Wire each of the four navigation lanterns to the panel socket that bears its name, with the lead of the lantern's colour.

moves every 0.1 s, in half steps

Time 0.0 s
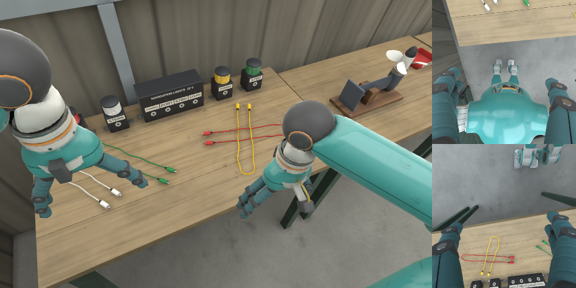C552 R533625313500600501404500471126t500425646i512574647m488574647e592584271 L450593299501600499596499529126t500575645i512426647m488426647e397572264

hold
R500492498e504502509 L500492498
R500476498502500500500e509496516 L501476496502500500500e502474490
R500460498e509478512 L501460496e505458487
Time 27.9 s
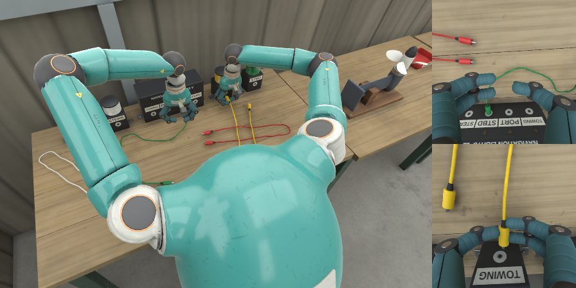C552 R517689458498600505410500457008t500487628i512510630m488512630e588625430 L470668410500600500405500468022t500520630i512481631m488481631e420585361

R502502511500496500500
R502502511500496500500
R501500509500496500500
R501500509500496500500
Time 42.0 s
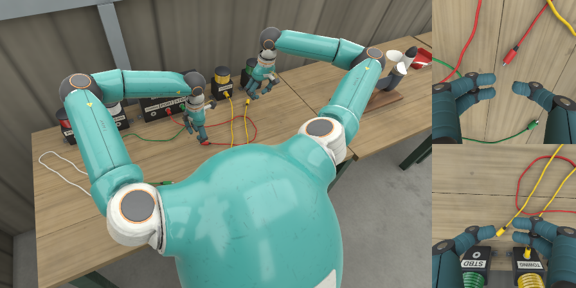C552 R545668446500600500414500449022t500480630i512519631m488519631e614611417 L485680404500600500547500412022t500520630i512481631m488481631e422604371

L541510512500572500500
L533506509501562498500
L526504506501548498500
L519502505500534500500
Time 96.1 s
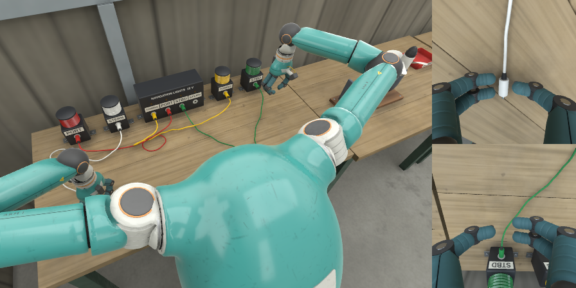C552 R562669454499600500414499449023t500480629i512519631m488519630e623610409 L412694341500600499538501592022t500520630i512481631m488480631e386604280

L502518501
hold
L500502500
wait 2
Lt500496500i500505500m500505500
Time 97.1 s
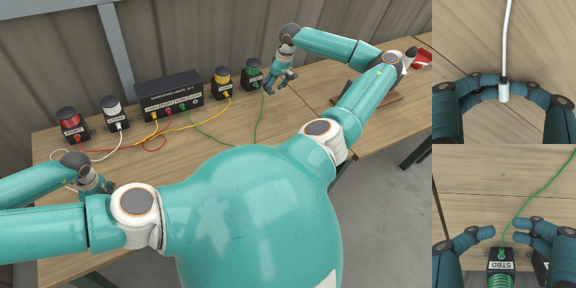C552 R562669454499600500414499449023t500480629i512519631m488519630e623610409 L412696341500600499538501592013t500516629i512486630m488485630e385604281

hold
Lt500502500i500505500m500499500
Lt500499499i500501499m500501499
Lt500494497i500504498m500505498
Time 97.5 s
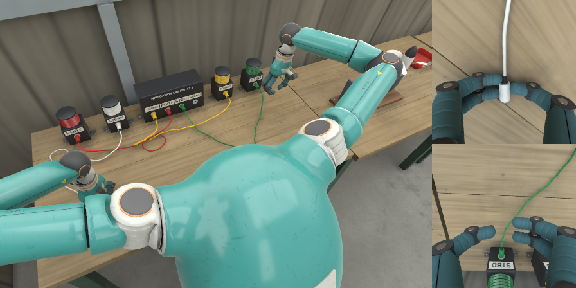C552 R562669454499600500414499449023t500480629i512519631m488519630e623610409 L412696341500600499538501592011t500516629i512489630m488487630e385604281

Lt500490494i500505496m500508496
L500492500500498500500t500490494i500506496m500508496
L500476500500496500500t500490495i500508496m500509496
L501456503500486500500
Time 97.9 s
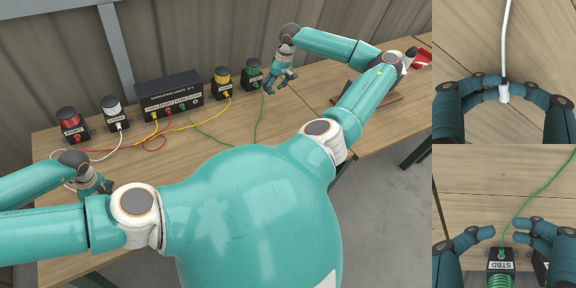C552 R562669454499600500414499449023t500480629i512519631m488519630e623610409 L412694341500600499537501593008t500514628i512490629m488488630e386604280

L506438507500470500500
L522442526500456500500
L549464556499446497500
L570482579499440497500
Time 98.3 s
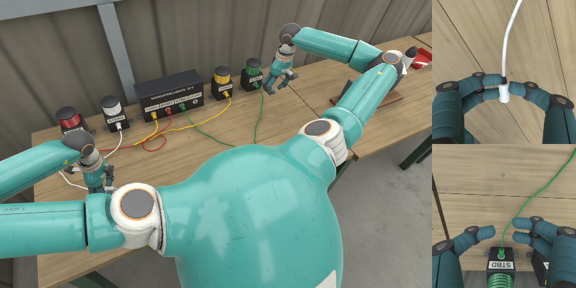C552 R562668453499600500414499449023t500480629i512519631m488519630e623610409 L418682348501600500507500600008t500514629i512490630m488488630e385602285

L577492588501436498500e488488641
L582498588501434498500
L582498588501432498500
L582498588501432498500
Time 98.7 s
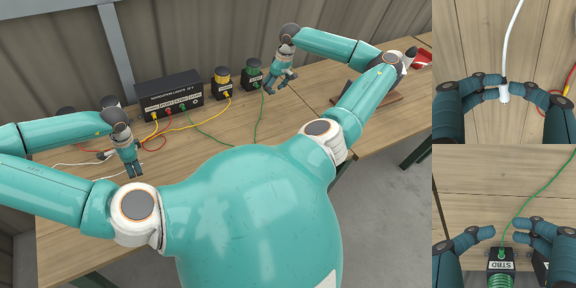C552 R562669454500600500414500449023t500480629i512519631m488519630e623610410 L437681370501600500453500588008t500514629i512490630m488488630e385600317

L580500587501434498500e542492628
L579500589503434499500
L581498589503434499500
L582498588503434499500
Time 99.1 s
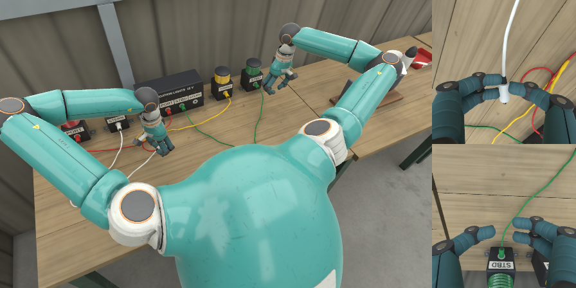C552 R562669454500600500414500449023t500480629i512519631m488519630e623610410 L455681390501600501416500555008t500514629i512490630m488488630e396599344

L580498587503432499500e573498593
L580498587503434499500e580496582
L580498587503434499500e582500575
L581498589504434500500e590508572
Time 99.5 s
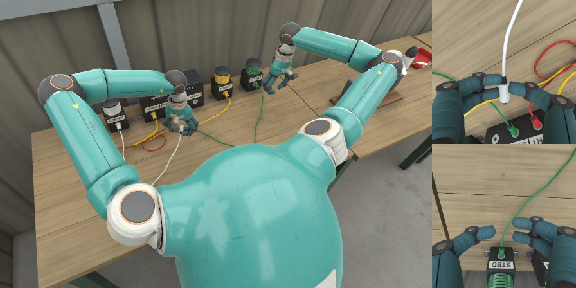C552 R562669454500600500414500449023t500480629i512519631m488519630e623610409 L473680410500600503400500507008t500514629i512490630m488488630e413599364

L579500589503434499500e592508562
L572504590503436499500
L561508597504440501500
L537522592502456501500
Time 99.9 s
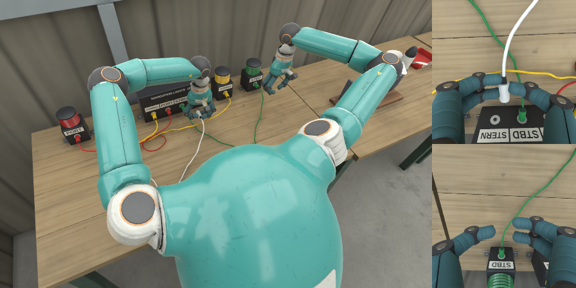C552 R562668454499600500414499449023t500480629i512519631m488519630e623610409 L487682430498600503408499462008t500514629i512490630m488488630e435603377

L509530583
L487534566503496499500
L480530550
L484520530
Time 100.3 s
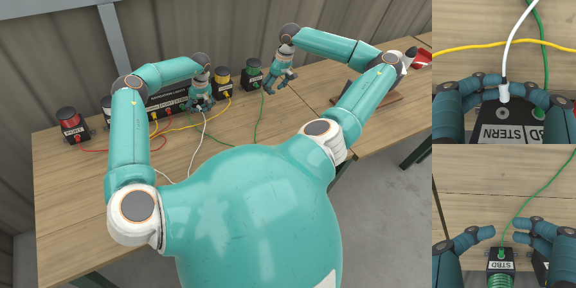C552 R562669454499600500414499449023t500480629i512519631m488519630e623610410 L485688444498600504410500457008t500514629i512490630m488488630e445612382

L493508512
hold
hold
L498500499
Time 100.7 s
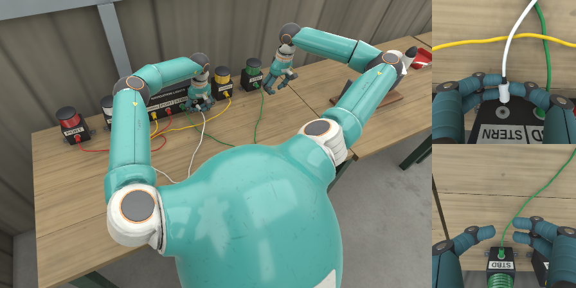C552 R562669454499600500414499449023t500480629i512519631m488519630e623610409 L485689444498600504410500457008t500514629i512490630m488488630e446614382

hold
L499500502
L498498506502506501500
L497498507502510501500
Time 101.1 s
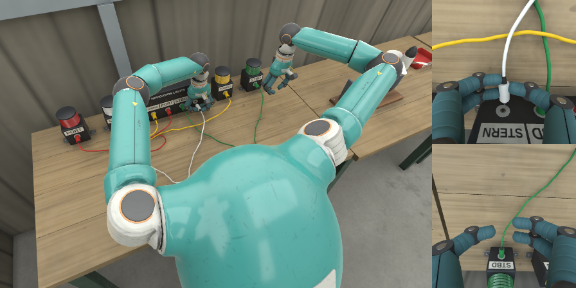C552 R562669454499600500414499449023t500480629i512519631m488519630e623610409 L485689445498600505408500460008t500514629i512490630m488488630e446614382

L496496509500510500500
L496496509500510500500
L496498509
L495500509500502500500
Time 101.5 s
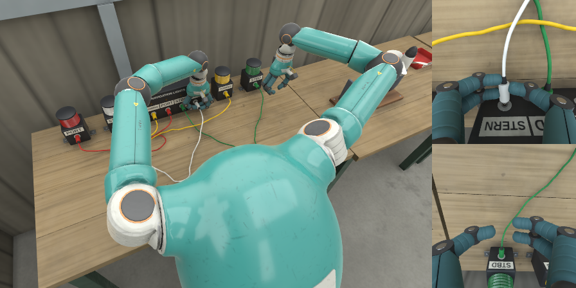C552 R562669454499600500414499449023t500480629i512519631m488519630e623610409 L484688447498600505406500465008t500514629i512490630m488488630e447614382

L495500509
L496498511
L496498511
L493500512
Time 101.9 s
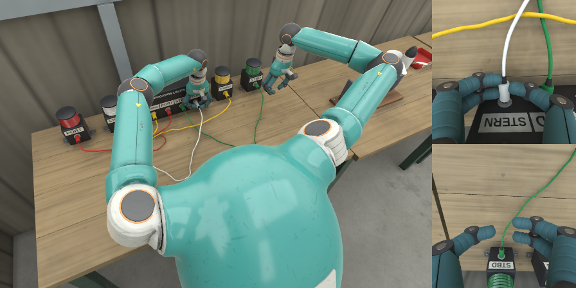C552 R562668454499600500414499449023t500480629i512519631m488519630e623610409 L483688448498600505406500465008t500514629i512490630m488488630e448615382

L492500514
L491498518
L490498520502500501500
L491500518
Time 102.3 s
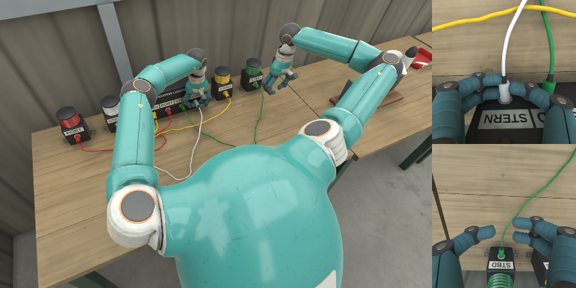C552 R562668453499600500414499449023t500480629i512519631m488519630e623610409 L483688450498600505406500466008t500514629i512490630m488488630e450616383

hold
hold
hold
L495500509t500492495i500507497m500507496
L497500501500500500500t500501499i500497500m500498499
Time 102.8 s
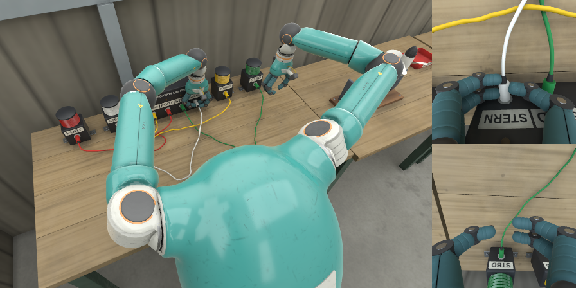C552 R562668453499600500414499449023t500480629i512519631m488519630e623610409 L483688450498600505406500466008t500514629i512490630m488488630e449616383

L499500502t500512502i500485501m500486500
L499498502t500517501i500481500m500482500
L501482496t500518501i500481500m500483500
L504464489t500510500i500489500m500490500
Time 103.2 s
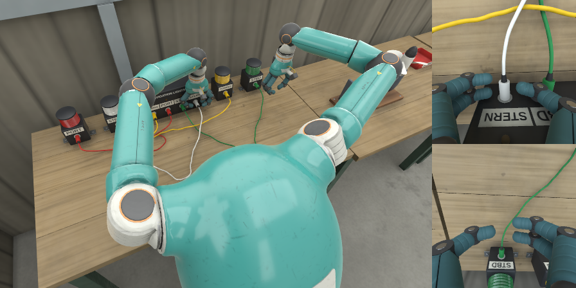C552 R562669454499600500414499449023t500480629i512519631m488519630e623611410 L483686450498600505406500466038t500528630i512474630m488473630e449615383

L511454472i500496500m500496500
L520454454t500500501
L531458432t500499500
L536464419498500499500
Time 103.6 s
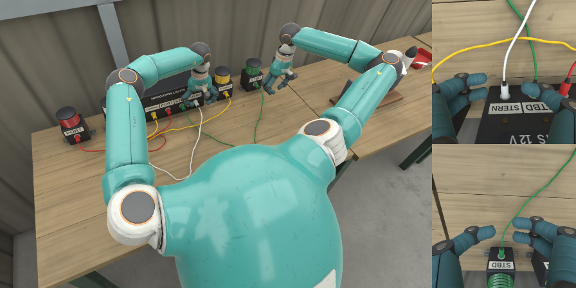C552 R562669454499600500414499449023t500480629i512519631m488519630e623610409 L487677440498600505406500466046t500532630i512469630m488470630e443605380

L532468422494500498500
L529468432493500497500
L523472447492498499500
L517478462
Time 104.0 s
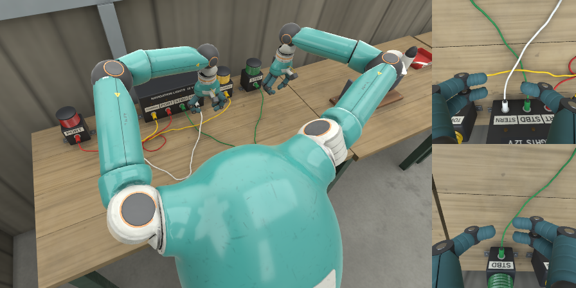C552 R562669454499600500414499449023t500480629i512519631m488519630e623610409 L494670425499600501406500466045t500532630i512469630m488470630e439598377

L508490479
L502498494498500499500
hold
hold
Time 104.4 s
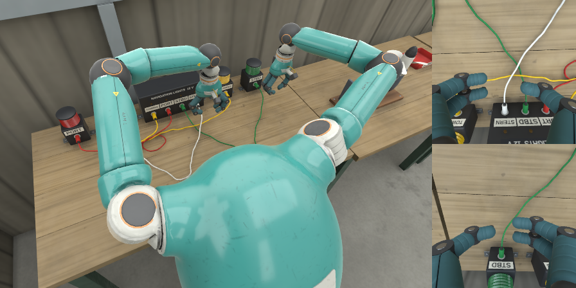C552 R562669454499600500414499449023t500480629i512519631m488519630e623610409 L495668422500600500406500465045t500532630i512469630m488470630e439597376

L500500500
hold
hold
hold
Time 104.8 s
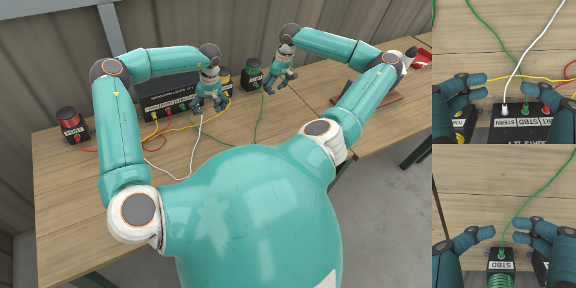C552 R562669454499600500414499449023t500480629i512519631m488519630e623610409 L495668422500600500406500465045t500532630i512469630m488470630e439597376

hold
hold
hold
hold
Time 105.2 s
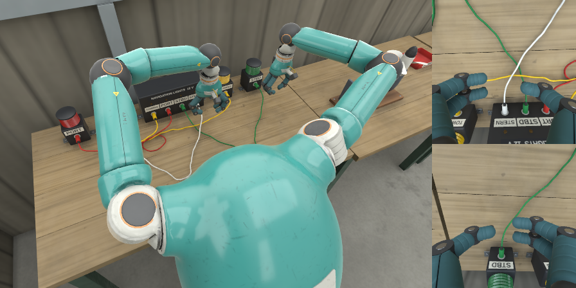C552 R562669454499600500414499449023t500480629i512519631m488519630e623610409 L495668422499600500406500465045t500532630i512469630m488470630e439597376

done
